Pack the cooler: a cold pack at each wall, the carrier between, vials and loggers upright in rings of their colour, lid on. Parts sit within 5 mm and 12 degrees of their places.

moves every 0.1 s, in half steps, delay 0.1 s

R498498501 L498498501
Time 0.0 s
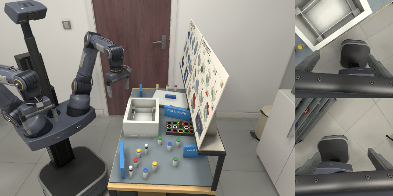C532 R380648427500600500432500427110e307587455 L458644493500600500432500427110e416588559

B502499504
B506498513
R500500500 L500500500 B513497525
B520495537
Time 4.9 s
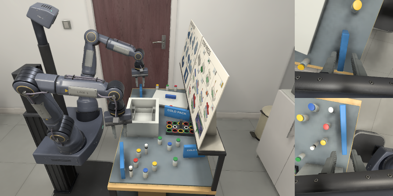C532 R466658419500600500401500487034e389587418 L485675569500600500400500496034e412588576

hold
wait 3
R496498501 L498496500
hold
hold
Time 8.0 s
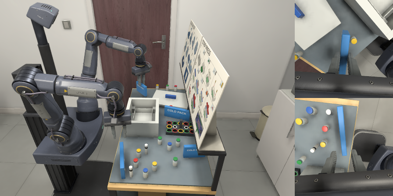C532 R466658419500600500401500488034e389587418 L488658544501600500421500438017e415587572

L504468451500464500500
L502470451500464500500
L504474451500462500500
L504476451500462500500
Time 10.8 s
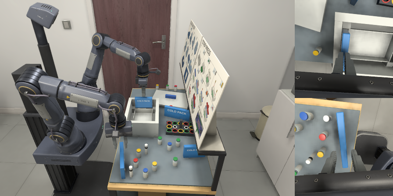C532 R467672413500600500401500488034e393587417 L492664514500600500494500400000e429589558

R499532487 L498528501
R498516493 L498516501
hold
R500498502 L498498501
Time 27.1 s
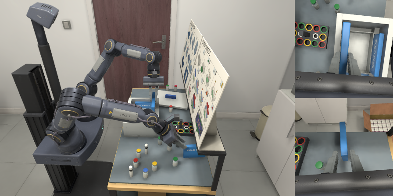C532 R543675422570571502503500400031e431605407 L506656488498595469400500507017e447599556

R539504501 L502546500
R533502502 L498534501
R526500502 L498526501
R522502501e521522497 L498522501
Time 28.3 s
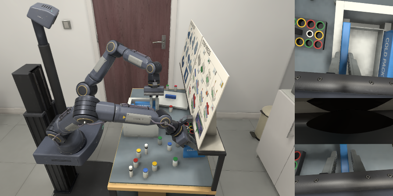C532 R554677422570571502502500400018e439612407 L506669488498595470400500507025e449601557

L500500502
hold
R498496501 L499496504500498500500
R490484506 L506484510498492500500
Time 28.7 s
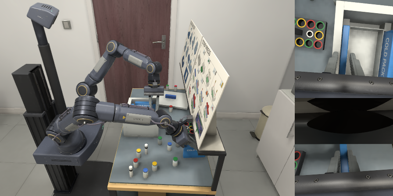C532 R554677422570571502502500400017e439612407 L507669488498595470400500506027e449601557

R481468510 L514470518494486499500
R465452518499502498500 L523472531492478500500
R452446527 L532482539490470500500
R445442530500502500500 L537492542490466500500
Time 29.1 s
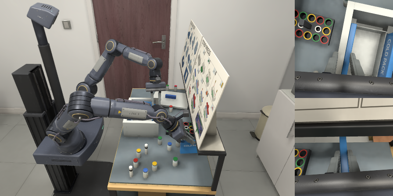C532 R548668426571570501501500400017e432604410 L512664493504593465401501490027e447600561

R443444529 L537498542490466498500
R443446531 L537500542488468497500
R442446533500502500500 L536500544489468495500
R438452534 L538502545491466496500
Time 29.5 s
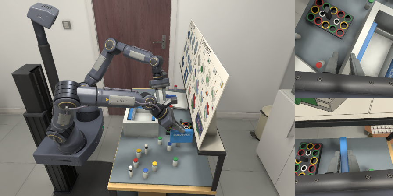C532 R535657432571571500500500400017e420596413 L521664503516590459406500465027e444599565

R436458535500502500500 L537502542491466496500
R435464539 L539504543491466494500
R436472544500502502500 L539502543491468494500
R433482547 L538504545491466494500
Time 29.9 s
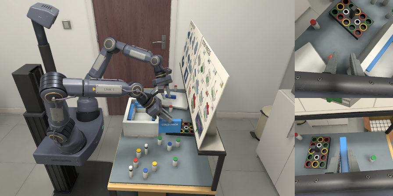C532 R521649441571571498498500400017e408590416 L530665512529586459418500443027e442599568

R432488549500502500500 L536506544491466494500
R430492549500504500500 L536504544492468492500
R432496551 L540504547492468490500
R432500551500502500500 L540504547492466490500
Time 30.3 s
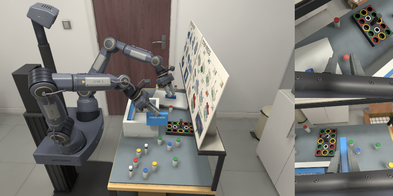C532 R507647452570571497496500400017e398587418 L539666522544582463435500424027e441599570

R434500550500502500500 L536504544494466490500
R434500551502502500500 L538504547494466490500
R439502545502504500500 L536504546494468490500
R452506535500502500500 L534504544496470491500
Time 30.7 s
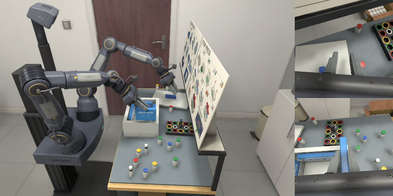C532 R493648463571571496494500400017e392587418 L547667532558577472456500410027e441598569

R468510523 L528502536498474491500
R483506510 L517500521499484496500
hold
hold
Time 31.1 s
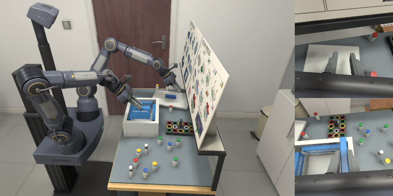C532 R489649466570571496494500400017e391586418 L552668537563574478468500405027e442598567

R500498500
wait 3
R498500500 L498500500
hold
hold
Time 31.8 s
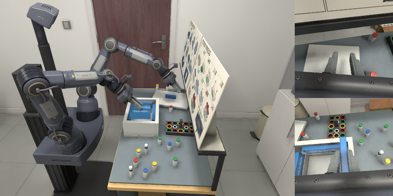C532 R489650466570571496494500400017e391586419 L552668537563574478468500405027e442598567

R498498500
hold
R499508498
R497530495500502498500
R497546495
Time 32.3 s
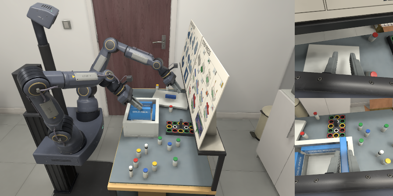C532 R489653465571571495493500400017e392586419 L552668537563574478468500405027e442598567

R497552497
R497548497
R497538497
R498532500
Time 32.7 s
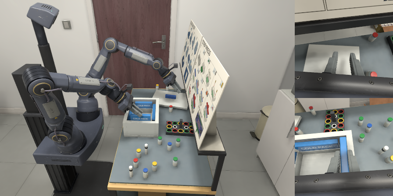C532 R489663465571570495493500400017e397587419 L552668537563574478468500405027e442598567

R498526501
R496520501
hold
R498500500
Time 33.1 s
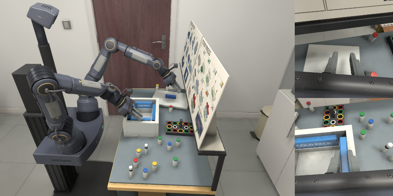C532 R489667465571570495493500400017e399587420 L552668537563574478468500405027e442598567

hold
hold
R498498500500500500510
hold
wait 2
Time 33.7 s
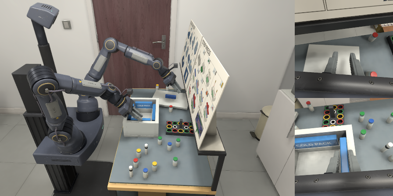C532 R489667465571570495493500400027e399587420 L552668537563574478468500405027e442598567

hold
hold
R506490500500500502500
R520476501500500506500
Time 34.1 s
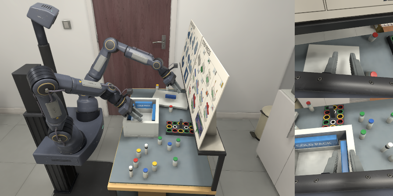C532 R489667465571571495493500400027e399587420 L552668537563574478468500405027e442598567

R544472507501502513500e540506498
R575478513501502519500
R594492513502502523500
R598504514502502525500
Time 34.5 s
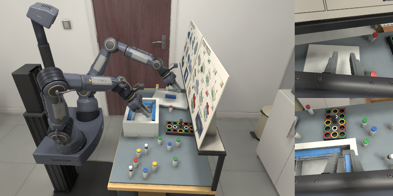C532 R505663467560580495492500400027e414590421 L552668537563574478468500405027e442598567

R596512513502504525500 L496496499
R596518513502504525500
R598524514502502523500
R596528513501502523500
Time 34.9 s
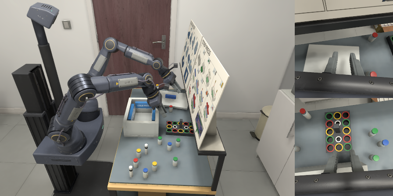C532 R526667470543590496489500401027e438601427 L552668537563574478468500405027e442598567

R583528513501502521500
R562520509502502515500
R538510503502502507500
R516504502
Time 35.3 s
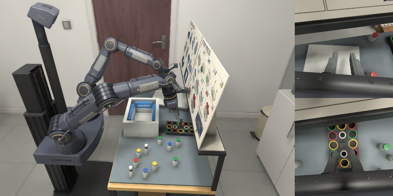C532 R541672472530595496488500401027e454614436 L552668537563574478468500405027e442598567

R502498500
hold
hold
hold
R502512499500500500504
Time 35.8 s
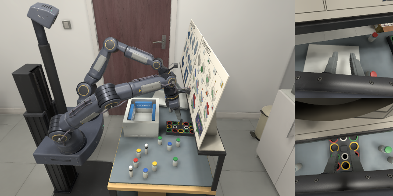C532 R541672472531595496488500401027e454614436 L551668537563574478468500405027e442598567

R509524498e516520500
R511530497e516522500
R509528498500502500500e514520501
R507524498
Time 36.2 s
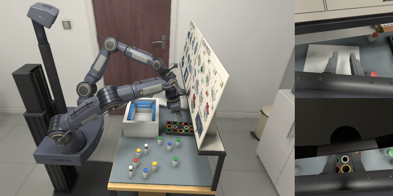C532 R543677472531595496488500401031e456617436 L552668537563574478468500405027e442598567

R507520498
R503512497
hold
hold
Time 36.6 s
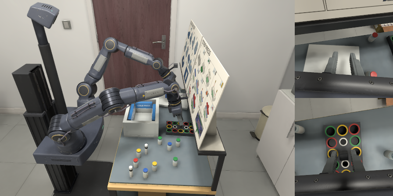C532 R545681472530595496487500401031e458620436 L552668537563574478468500405027e442598567

hold
hold
R498498500500500500469
hold
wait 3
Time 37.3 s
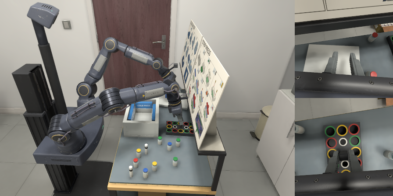C532 R545681471530595496487500401018e458620436 L552668537563574478468500405027e442598567

hold
R498494500
R494472500
R487444501
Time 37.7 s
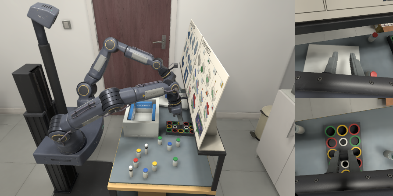C532 R545679472530595496487500401018e457619437 L552668537563574478468500405027e442598567

R479416501
R473398501
R473400501
R477414501500502500500
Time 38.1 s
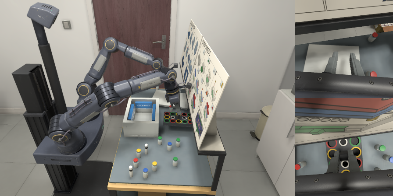C532 R540660472530595496487500401018e452612438 L551668537563574478468500405027e442598567

R470438505500514500500
R460466511500528500500
R455484514500534500500
R453490515500536500500
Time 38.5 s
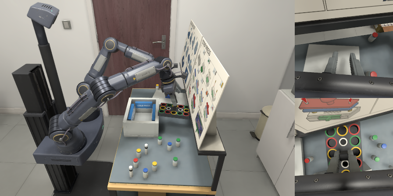C532 R532651474529595491470500404018e448607441 L551668537563574478468500405027e442598567

R451494515500540500500e482484506
R449496514500538500500
R449498514500538500500
R451498515500538500500
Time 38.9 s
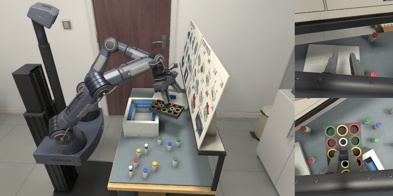C532 R522650478526595483444500417018e443602442 L551668537563574478468500405027e442598567

R449498514500538500500
R449498514500538500500
R449498516500538500500
R451498517500538500500
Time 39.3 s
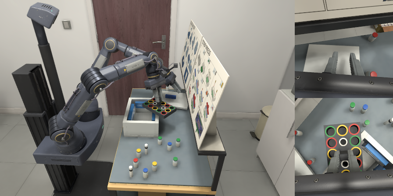C532 R511650481520595476423500437018e439599445 L552668537563574478468500405027e442598567

R449498514500540500500
R449500514500540500500
R451500517500538500500
R452500517500538500500
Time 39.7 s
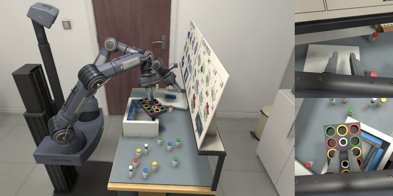C532 R501650485512595471407500462018e436597448 L552668537563574478468500405027e442598567

R454500518502538500500
R457504516502538500500
R466508514500540500500e505504512
R472514514500538500500
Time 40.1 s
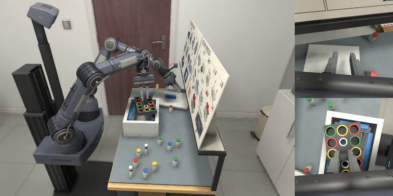C532 R492651489503595469400500490018e435596451 L551668537563574478468500405027e442598567

R483526512500528500500
R490534508500520500500
R495524503500510500500
hold
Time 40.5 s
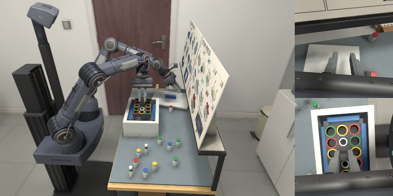C532 R490657491498595469400500507018e437597453 L552668537563574478468500405027e442598567

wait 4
R497498497
hold
hold
hold
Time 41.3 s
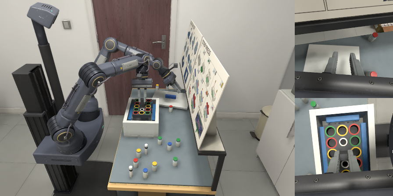C532 R490657490498595469400500506018e437597452 L552668537563574478468500405027e442598567

R498506491502502500500
R498518485
R497534487 L499498498
R498540493
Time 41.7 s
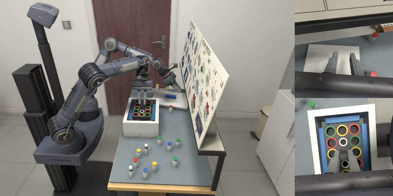C532 R490662488497595470400500507018e437597451 L552668537563574478468500405027e442598567

R497520497
R498492500
R498484500
R498492500
